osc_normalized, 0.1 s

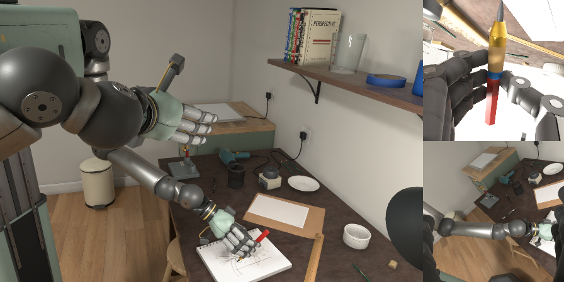R 497 -57 1354, -12 96 -25, 92 1 -38, 126, tips 0 -75 145, 23 74 147, 0 74 147, -23 74 147. L 634 175 884, 84 1 -55, -13 97 -19, 7, tips 0 14 144, 23 -12 146, 0 -11 146, -23 -11 147. Base. Camera 737 -554 1520, -29 88 -38, 95 32 3

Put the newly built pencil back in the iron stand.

[0.000, 0.000, 0.000, 0.000, 0.000, 0.000, -1.00, 0.000, 0.000, 0.000, 0.000, 0.000, 0.000, 0.000, 0.000, 0.000, 0.000, 0.000, 0.000, -0.031, 0.051, 0.064, -0.239, -0.031, 0.144, 1.00, 0.000, 0.000, 0.000, 0.000, 0.000, 0.000, 0.000, 0.000, 0.000, 0.000, 0.000, 0.000, 0.000, 0.000, 0.000]
